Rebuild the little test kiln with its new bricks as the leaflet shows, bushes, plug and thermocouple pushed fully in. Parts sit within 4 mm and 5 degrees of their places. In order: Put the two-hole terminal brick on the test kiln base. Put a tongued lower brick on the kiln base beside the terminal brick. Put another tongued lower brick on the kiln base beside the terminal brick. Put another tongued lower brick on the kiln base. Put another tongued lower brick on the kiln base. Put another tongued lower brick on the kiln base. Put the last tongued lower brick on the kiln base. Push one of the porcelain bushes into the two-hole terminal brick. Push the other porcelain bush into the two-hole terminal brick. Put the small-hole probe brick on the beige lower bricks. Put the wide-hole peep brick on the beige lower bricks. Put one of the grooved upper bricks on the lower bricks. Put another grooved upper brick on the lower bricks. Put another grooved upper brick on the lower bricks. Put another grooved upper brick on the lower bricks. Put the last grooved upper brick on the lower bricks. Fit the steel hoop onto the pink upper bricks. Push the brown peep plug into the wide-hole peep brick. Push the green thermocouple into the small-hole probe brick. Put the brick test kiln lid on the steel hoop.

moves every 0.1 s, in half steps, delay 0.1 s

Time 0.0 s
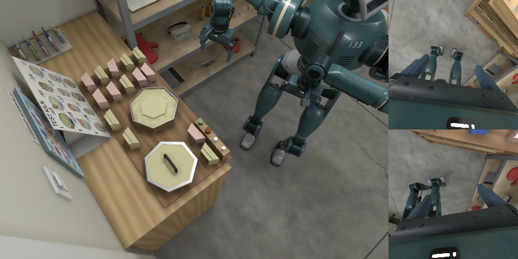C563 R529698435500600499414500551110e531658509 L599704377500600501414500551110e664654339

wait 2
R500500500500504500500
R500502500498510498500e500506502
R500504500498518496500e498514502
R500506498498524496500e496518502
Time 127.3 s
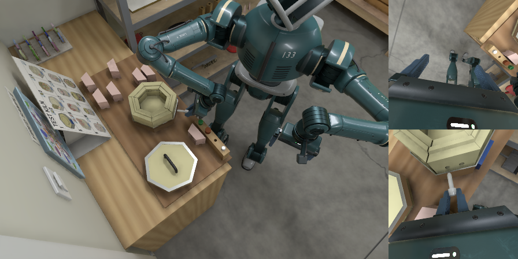C563 R499750395444582509516500599017e466671413 L586703330500600501413500548110e660663327

R500500500
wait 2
R496500500500502500500
R492500500
R490498500
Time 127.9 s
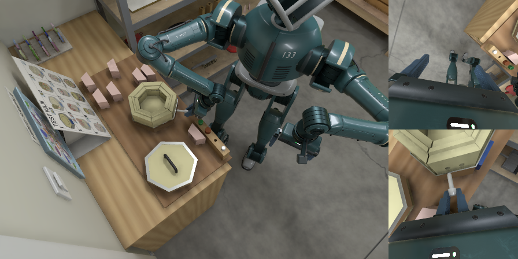C563 R498750395444582509517500599017e466671413 L586703330500600501412500548110e660663327

R492498500
R492500500
R490500502
R488500502
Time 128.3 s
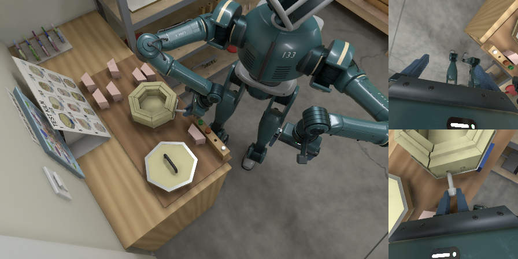C563 R496750395444582509517500599017e465671415 L586703330500600501412500548110e660663327

R486500502
R482500502500502502500
R478500504
R476500504500500500500
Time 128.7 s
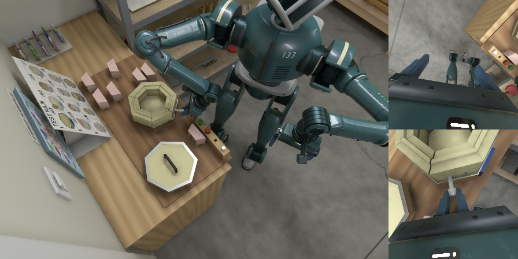C563 R493750396444582510518500598017e463670418 L586703330500600501413500548110e660663327

R476500504
R478500502
R484500502
R488500502
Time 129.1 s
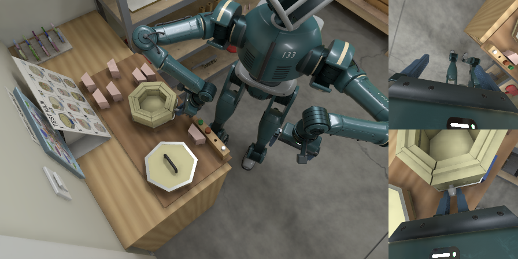C563 R488750397444582510518500598017e461669423 L586703330500600501413500548110e660663327

R490500502
hold
hold
hold
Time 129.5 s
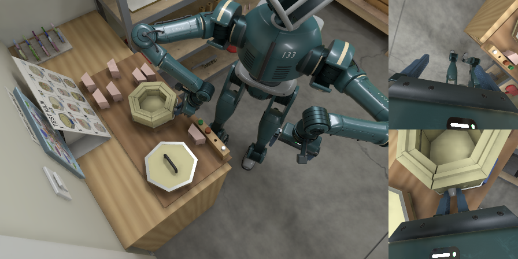C563 R486750397444582510518501598017e460669425 L586703330500600501412500548110e660663327

R500500500500500500511
hold
hold
hold
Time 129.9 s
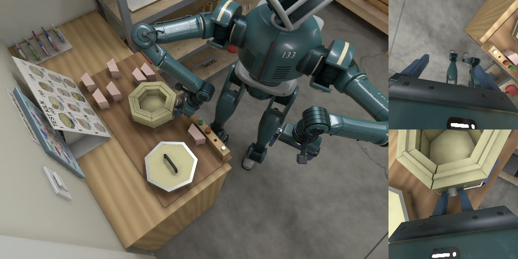C563 R486750397444582510518501598028e460669425 L586703330500600501412500548110e660663327

R504492498 L494498504502498498460
R512480498 L482496510508496496460
R520460496 L468496517514496494460
R522438496 L460496519518494490460
R506432502500500498500 L448496527528490488460
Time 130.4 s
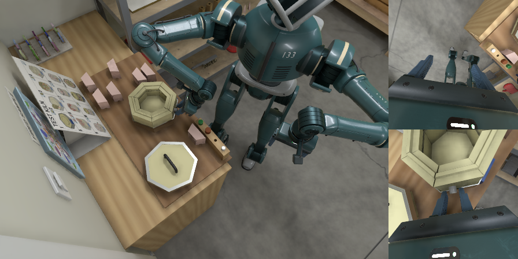C563 R489745397444582509518501598028e461667424 L583703332503600506411500547088e655662325

R474442510500500494500 L435498535538486483460
R440448521500500490500 L421506541546484481464
R412448529498500486500 L413518545548482481500e398520492
R399448536498500484500 L415544545546484483500
